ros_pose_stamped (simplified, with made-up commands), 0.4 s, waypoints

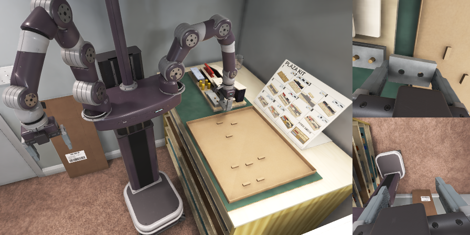R 247 -369 352, 0 0 -100, 0 -100 0, 94. L 95 529 101, 2 0 -100, 97 -22 2, 83. Base. Camera 876 -211 919, -67 34 -66, 47 88 -2
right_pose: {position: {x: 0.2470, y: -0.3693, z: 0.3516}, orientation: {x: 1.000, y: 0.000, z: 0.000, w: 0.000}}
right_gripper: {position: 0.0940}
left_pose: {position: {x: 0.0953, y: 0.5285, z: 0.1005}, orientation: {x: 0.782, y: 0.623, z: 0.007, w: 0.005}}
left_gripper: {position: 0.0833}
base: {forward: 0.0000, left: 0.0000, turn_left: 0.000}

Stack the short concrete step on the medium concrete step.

left_pose: {position: {x: 0.0062, y: 0.5423, z: 0.1055}, orientation: {x: 0.786, y: 0.619, z: 0.001, w: 0.000}}
left_gripper: {position: 0.0730}
base: {forward: 0.0002, left: 0.0000, turn_left: 0.000}
